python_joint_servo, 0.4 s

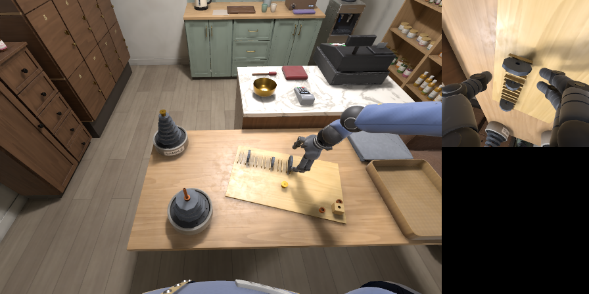R joints 90 59 -125 106 -36 -12 -47, 734 -377 926, 29 20 -94, -96 8 -28, 94, tips 0 -59 177, 15 58 178, -15 58 178. Torso joints 916. Base. Head 0 50. Camera 134 -10 1727, 64 1 -77, 0 -100 -1
arm.servo_j([1.577, 1.035, -2.174, 1.852, -0.635, -0.209, -0.819])
arm.gripper.move(0.094)
arm.move_thumb(0.000, -0.059, 0.177)
arm.move_index(0.015, 0.058, 0.178)
arm.move_middle(-0.015, 0.058, 0.178)
torso.move(0.916)
base.move(0.000, 0.000, 0.000)
head.move(0.001, 0.872)

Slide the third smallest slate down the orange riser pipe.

arm.servo_j([1.538, 1.040, -2.142, 1.845, -0.629, -0.227, -0.831])
torso.move(0.917)
